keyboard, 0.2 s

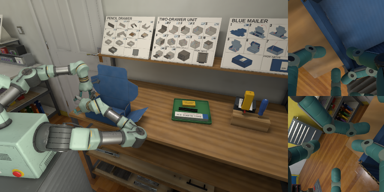R -463 630 914, -75 34 57, 31 94 -15, 60, tips 0 -38 147, 33 18 147, -33 19 147. L -411 640 987, 0 100 0, 90 -1 -43, 40, tips 0 28 146, 25 -14 147, -24 -14 147. Base. Camera 738, -2 53 84, 100 4 0

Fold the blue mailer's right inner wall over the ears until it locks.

R> z17 L> d12 f4 s4
